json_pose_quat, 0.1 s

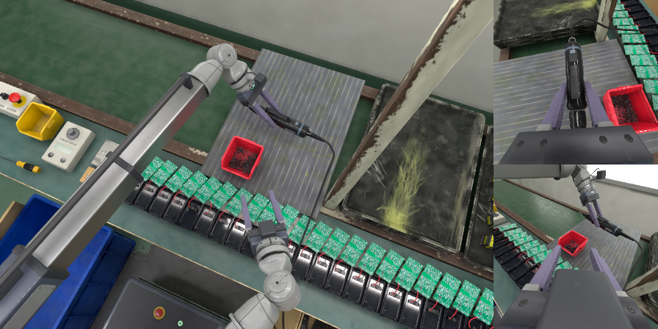R 618 -215 200, 74 53 -41, 58 -82 0, 58. L 885 -160 125, -7 -69 -72, -99 11 -1, 34. Camera 402 -304 987, 34 17 -92, 40 -92 -3
{"right": {"position": [0.618, -0.215, 0.200], "rotation": [0.164, -0.801, -0.255, -0.517], "gripper": 0.058}, "left": {"position": [0.885, -0.160, 0.125], "rotation": [0.274, 0.620, -0.692, 0.250], "gripper": 0.034}}

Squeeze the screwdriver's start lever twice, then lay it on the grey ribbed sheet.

{"right": {"position": [0.617, -0.215, 0.200], "rotation": [0.164, -0.800, -0.255, -0.517]}, "left": {"position": [0.885, -0.160, 0.126], "rotation": [0.276, 0.619, -0.690, 0.254], "gripper": 0.000}}
